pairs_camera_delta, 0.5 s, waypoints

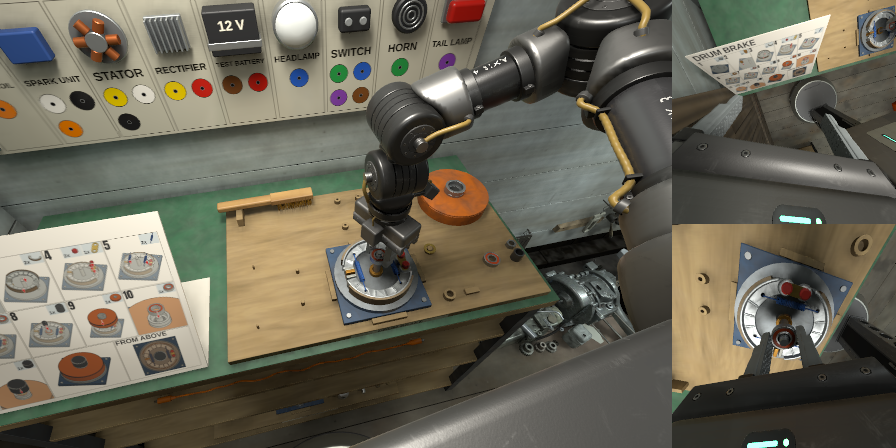R 84 57 631, -1 64 77, 67 57 -47, 33. L -426 -9 181, 9 47 88, 96 18 -20, 110. Base. Head -18 50. Camera 630, 0 -64 -77

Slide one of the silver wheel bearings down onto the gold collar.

R: position x=+0 y=+22 z=+27 rotation rx=+0.0 ry=+0.1 rz=+0.0 grip=-32 | L: position x=+0 y=+0 z=+0 | base forward=+0 left=+0 turn_left=+0.0
